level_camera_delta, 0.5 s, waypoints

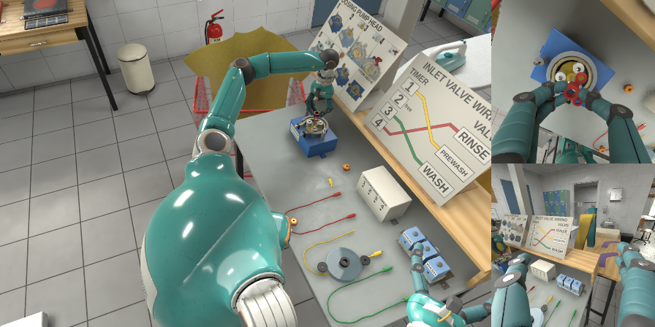R 390 623 258, 66 7 74, 75 -4 -66, 126, tips 0 -75 146, 12 74 147, -12 74 147. L 274 888 1020, -1 100 0, 78 0 -63, 15, tips 0 16 145, 12 -16 146, -12 -16 146. Base. Camera 1050, -1 76 65, 100 1 0

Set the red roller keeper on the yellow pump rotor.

R500500500 L500509502501500500486t500492497i500506498m500506498
